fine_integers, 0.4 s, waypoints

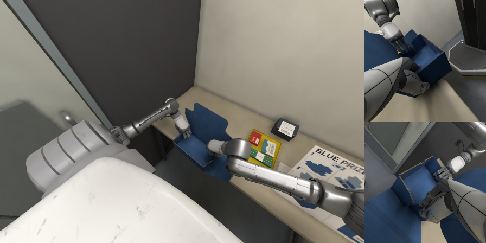R 472 105 843, 25 -9 -96, -5 99 -10, 0, tips 17 40 134, 24 54 135, 7 53 134, -11 53 130. L 474 346 813, 6 0 -100, 10 100 0, 4, tips 20 -55 131, 25 -76 135, 6 -76 134, -11 -75 131. Base. Head 39 50. Camera 114 51 1506, 50 41 -77, 63 -78 0
47241,10459,84285,-971,28875,-1374,0,1687,4004,13354,2395,5427,13494,704,5327,13405,-1098,5312,12953,47376,34608,81297,1486,30825,28,409,1957,-5540,13148,2491,-7558,13453,646,-7579,13432,-1094,-7518,13072,0,0,0,6821,8696

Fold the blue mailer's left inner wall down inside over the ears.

48522,10469,84285,-1008,28910,-1410,0,2087,6103,12556,2116,3946,12800,604,5027,13205,-1098,5412,13053,48220,34520,81297,1337,30802,158,0,1650,-6921,12581,2419,-6661,13265,668,-7165,13291,-1094,-7134,12985,20,7,-2,6779,8692
